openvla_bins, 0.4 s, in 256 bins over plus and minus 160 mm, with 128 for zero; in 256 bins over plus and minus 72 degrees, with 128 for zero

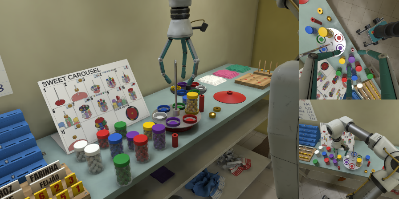R 109 -71 791, 7 91 42, -35 41 -84, 66, tips 0 -39 200, 34 19 199, -34 20 199. Base. Camera 527, -6 -91 -41

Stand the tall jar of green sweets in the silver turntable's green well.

80 181 100 127 112 121 95 128 128 128 128 128 128 128 128 128 128 128 128
